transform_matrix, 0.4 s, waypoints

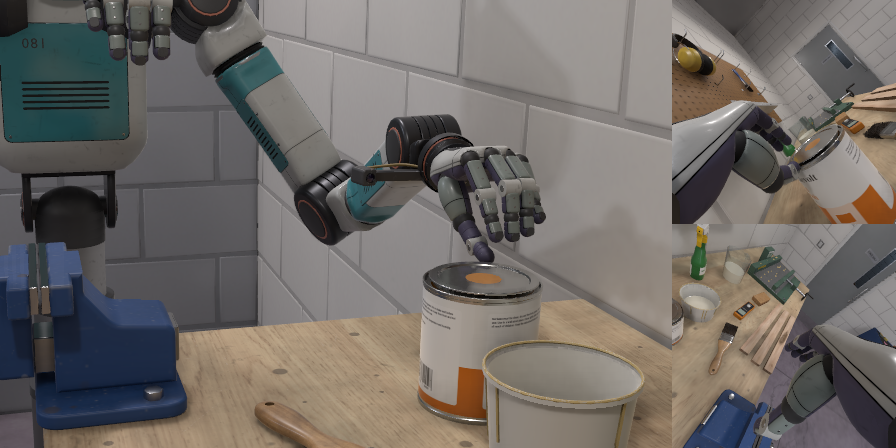R 622 46 323, 0 0 -100, 100 0 0, 93, tips 15 -10 122, 21 103 119, 4 105 123, -13 105 119, -28 101 98. L 652 363 141, 73 0 -68, -68 0 -73, 25, tips 15 -28 122, 21 -68 123, 4 -68 123, -12 -68 119, -28 -70 108. Camera 1456 -48 379, -92 29 -24, 30 95 2
right matrix: -0.001 1.000 -0.002 0.622 1.000 0.001 0.000 0.046 0.000 -0.002 -1.000 0.323; gripper: 0.093; thumb: 0.015 -0.010 0.122; index: 0.021 0.103 0.119; middle: 0.004 0.105 0.123; ring: -0.013 0.105 0.119; little: -0.028 0.101 0.098
left matrix: 0.002 -0.682 0.731 0.652 -1.000 -0.001 0.002 0.363 -0.001 -0.731 -0.682 0.141; gripper: 0.025; thumb: 0.015 -0.028 0.122; index: 0.021 -0.068 0.123; middle: 0.004 -0.068 0.123; ring: -0.012 -0.068 0.119; little: -0.028 -0.070 0.108

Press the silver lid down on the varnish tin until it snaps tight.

right matrix: -0.002 1.000 -0.002 0.623 1.000 0.002 0.000 0.046 0.000 -0.002 -1.000 0.323
left matrix: 0.001 -0.849 0.528 0.665 -1.000 0.001 0.004 0.360 -0.004 -0.528 -0.849 0.164; gripper: 0.045; thumb: 0.015 -0.018 0.122; index: 0.021 -0.078 0.123; middle: 0.004 -0.078 0.123; ring: -0.012 -0.078 0.119; little: -0.028 -0.080 0.107
